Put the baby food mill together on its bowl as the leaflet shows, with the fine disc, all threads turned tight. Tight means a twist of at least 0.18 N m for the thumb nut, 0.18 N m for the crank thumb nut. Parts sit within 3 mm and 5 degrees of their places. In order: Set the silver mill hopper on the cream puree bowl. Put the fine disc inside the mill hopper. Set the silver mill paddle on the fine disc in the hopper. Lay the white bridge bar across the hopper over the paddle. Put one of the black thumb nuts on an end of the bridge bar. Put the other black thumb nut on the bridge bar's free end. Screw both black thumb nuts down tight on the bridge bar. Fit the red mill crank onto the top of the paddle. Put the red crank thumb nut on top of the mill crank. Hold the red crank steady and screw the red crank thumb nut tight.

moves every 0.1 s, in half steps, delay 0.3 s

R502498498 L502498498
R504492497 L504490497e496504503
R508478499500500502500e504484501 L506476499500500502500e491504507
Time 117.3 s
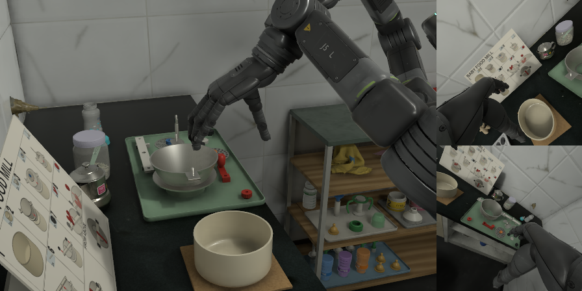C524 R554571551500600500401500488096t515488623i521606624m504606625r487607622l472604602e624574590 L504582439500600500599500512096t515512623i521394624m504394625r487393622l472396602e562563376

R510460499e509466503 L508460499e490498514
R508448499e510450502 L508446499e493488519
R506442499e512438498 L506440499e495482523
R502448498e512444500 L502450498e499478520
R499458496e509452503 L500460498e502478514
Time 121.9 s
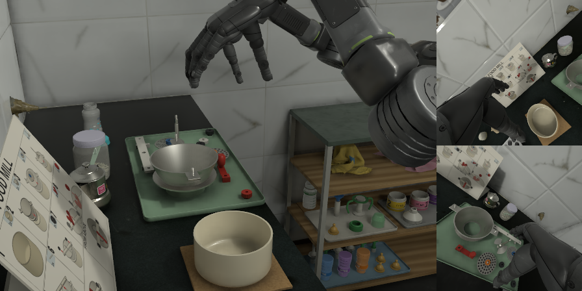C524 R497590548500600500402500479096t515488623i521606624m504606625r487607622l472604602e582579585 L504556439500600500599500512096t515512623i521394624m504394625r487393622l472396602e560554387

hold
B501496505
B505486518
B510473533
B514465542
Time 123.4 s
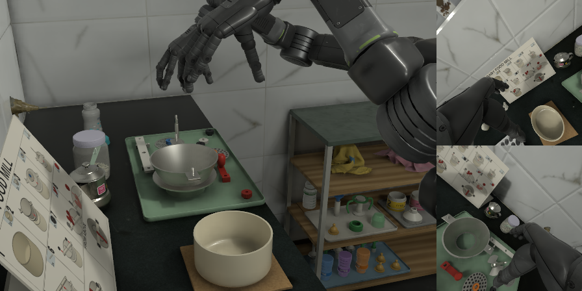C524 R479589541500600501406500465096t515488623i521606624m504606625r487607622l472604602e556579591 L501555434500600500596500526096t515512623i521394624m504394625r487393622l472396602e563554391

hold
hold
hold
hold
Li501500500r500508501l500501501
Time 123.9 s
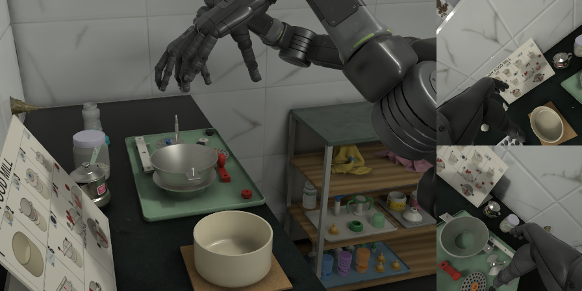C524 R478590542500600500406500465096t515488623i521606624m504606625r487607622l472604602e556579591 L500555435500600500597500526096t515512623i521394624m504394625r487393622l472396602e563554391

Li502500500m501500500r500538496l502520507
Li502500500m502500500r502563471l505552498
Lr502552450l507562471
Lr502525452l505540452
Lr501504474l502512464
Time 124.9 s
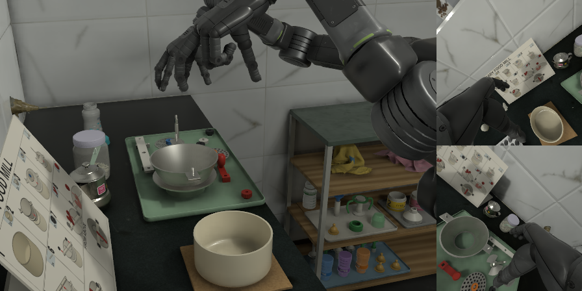C524 R478590542500600500406500465096t515488623i521606624m504606625r487607622l472604602e556579591 L499555435500600500596500526096t515512623i523394624m506394625r490460567l478461561e563554391

Ri502500500m502500500r502437471l505448498
Rm502500500r502448450l507438471
Rr502475452l505460452
Rr501496474l502488464
Rl500501483
hold
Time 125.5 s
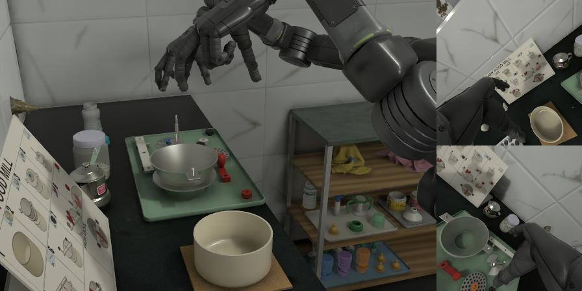C524 R478590542500600500406500465096t515488623i523606624m506606625r489544593l477551599e556579591 L500555435500600500597500526096t515512623i523394624m506394625r490460566l478461560e563554391

R502502498t500505501i500491501m500494500r500500499l500500497 L500508510t500495501i501509501m500506500e500498502
R500508496t500511501i500486501m500489500 L494528528500502500500t500489501i501514501m500511500e498496504
R498518494t500511501i501486500m500488500 L488552552t500489501i500514500m500512500e500492512
R494528492t500513500i501489500m500488500 L481574576500504500500t500487500i500511500m500512500e498486520
R492536490t500512500i500488500m500488500 L477586588500506502500t500488500i500512500m500512500e488496536
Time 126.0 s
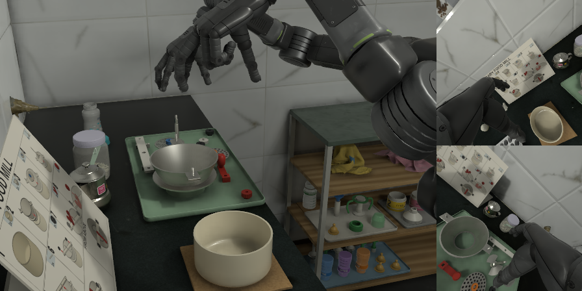C524 R478590542500600500406500465096t515488623i523605624m506606625r490540567l478539561e556579591 L499556435500600500596500526096t515512623i523395624m506394625r490460566l478461560e563553392

R490540488t500513500i500488500m500488500 L477588592502506502500t500487500i500512500m500512500e480518550
R492546486t500512500i500495500m500488500 L477592592502506500500t500488500i500505500m500512500e472538564
R490542486t500504500i500496500m500495500 L477592592t500496500i500504500m500505500e480524566
R492538488t500503500m500495500 L477592592500504502500t500497500m500504500e487506572
R494532490500502502500t500499500i500499500m500499500 L477590590500506502500t500501500i500501500m500501500e489512578
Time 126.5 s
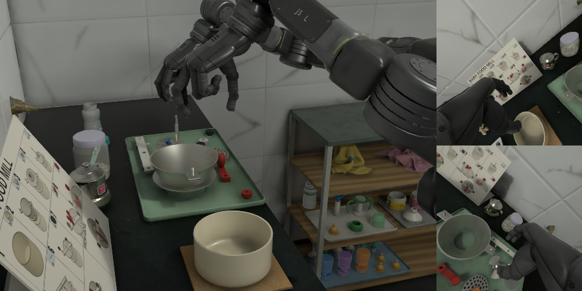C524 R476599540501600500406501465058t515509624i524580625m506585625r490540566l478539560e556581591 L494576456500600499597500522059t515491624i524420625m506415625r490460566l478461560e560553399

R496526492t500509499i500496500m500494499r500501498l501501499 L481584582t500491499i499504500m500506499r500499498l501500499
R496520492t500501500i500499500m500499500r500501500l501500500 L484580570502502502500t500499500i500501500m500501500r500499500l501500500
R498516492t500507499i500496499m500497499r500500499 L488568550502502502500t500493499i500504499m500503499r500500499
R498512492t500498500i500501500m500502500r500500501 L492548530t500502500i500499500m501498500r500500501
R500508494 L498528516
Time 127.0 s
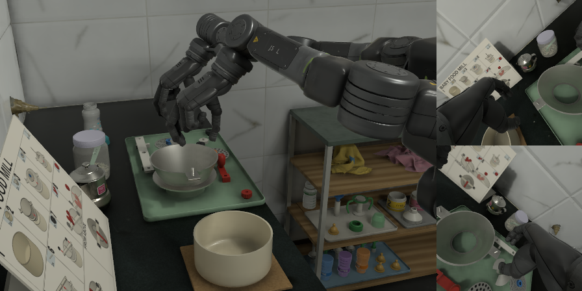C524 R473608538500600500406500466047t515515624i524577625m506577625r490540566l478539560e556584590 L488598478501600499598499518048t515485624i524423625m506423625r490460566l478461560e556559418

L502510506
Ri500501500
hold
L502498498
R500508500 L500510498
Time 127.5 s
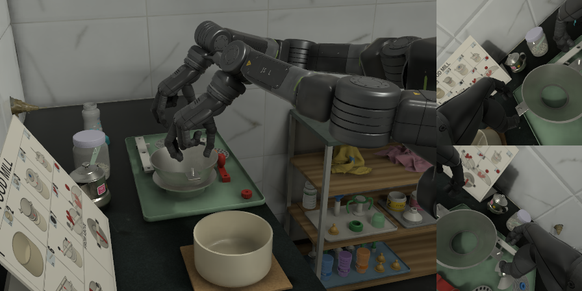C524 R472612537500600500406500466043t515518624i524576625m506576625r490540566l479539560e555586590 L485612488500600500599500517043t515482624i523424625m507424625r490460566l479461560e556566427

R500530500 L500530498
R498546498500498500500 L502546498
R500552498 L502552500500498502500
R500552498 L502554498e500524504
R502550498 L502552498
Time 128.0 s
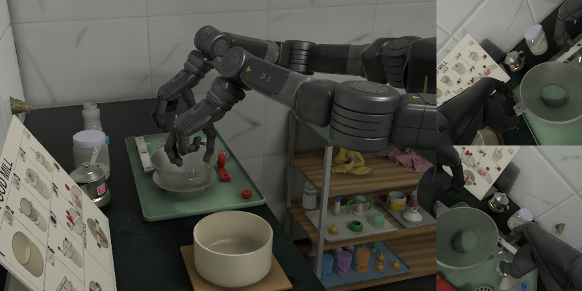C524 R472615537500600500406500466044t515517624i524576625m506576625r490540566l479539560e556586590 L485615488500600500599500517044t515483624i523424625m507423625r490460566l479461560e555568427

R504544498 L502544498
R504538498 L502538498e502538506
R502526500 L502526498e502536506
R502512500 L502512498
hold
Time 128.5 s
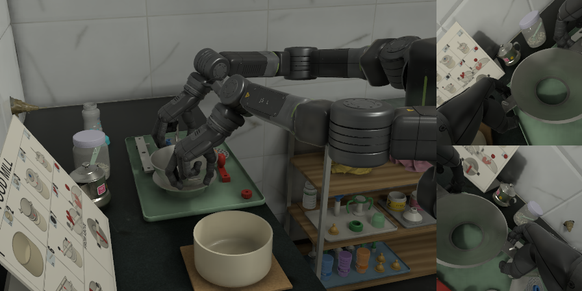C524 R471629537500600500406500465044t515517624i524576625m506576625r490540566l479539560e557590590 L484629488500600500598500518044t515483624i523424625m507423625r490460566l479461560e555575427

hold
hold
R502496498
L504496498
L506494498
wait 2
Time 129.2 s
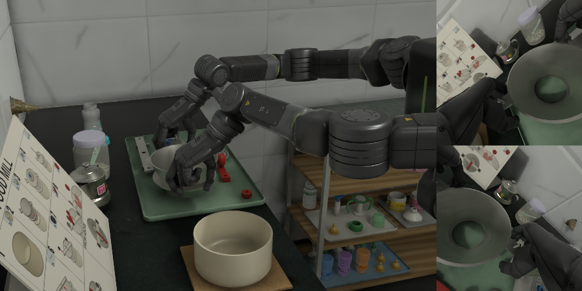C524 R471633537500600500406500465044t515517624i524576625m506576625r490540566l479539560e558591590 L484633488500600500598500518044t515483624i523424625m507423625r490460566l479461560e555580427

hold
Rt500505500i500495500m500495500 Lt500495500i500505500m500505500
Rt500511500i500489500m500490500 Lt500489500i500511500m500511500
Rt500511500i500488500m500489500 Lt500489500i500512500m500511500
Rt500510500i500488500m500489500 Lt500490500i500512500m500511500
Rt500509500i500495500 Lt500491500i500505500m500504500
